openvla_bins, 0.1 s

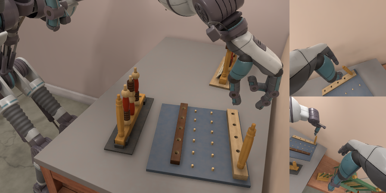R -195 -144 412, 0 82 57, 89 26 -38, 119, tips 21 -14 152, 30 130 154, 6 130 155. L 257 10 621, -2 83 56, -97 -16 21, 18, tips 21 -31 153, 23 -85 155, 9 -54 93. Base. Camera 627, 0 -82 -57

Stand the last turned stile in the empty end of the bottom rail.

128 128 128 128 128 128 255 128 128 128 128 128 128 128 128 128 129 132 130 130 127 127 38 128 128 128 128 128 128 128 128 128 128 128 128
